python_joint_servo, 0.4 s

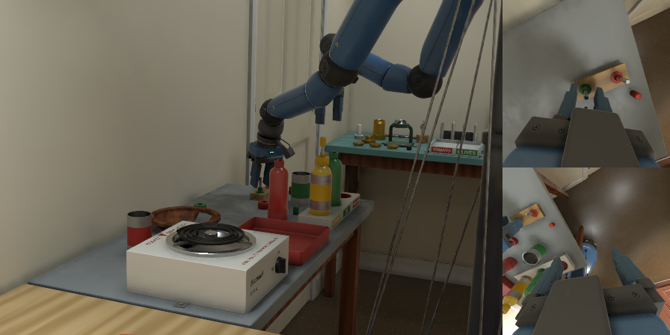R joints 1 14 98 0 -112 -1, 509 -226 227, 0 0 -100, 0 -100 0, 94. L joints -22 30 40 0 -55 1, 595 10 53, 24 -9 -97, -35 -94 0, 34. Torso joints 845. Base. Camera -582 1660 521, 58 -79 -21, -80 -60 2
right.servo_j([0.024, 0.238, 1.718, 0.000, -1.956, -0.024])
right.gripper.move(0.094)
left.servo_j([-0.381, 0.518, 0.703, -0.004, -0.963, 0.021])
left.gripper.move(0.034)
torso.move(0.845)
base.move(0.000, 0.000, 0.000)

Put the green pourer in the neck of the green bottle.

left.servo_j([-0.381, 0.515, 0.712, -0.004, -0.968, 0.021])
left.gripper.move(0.000)
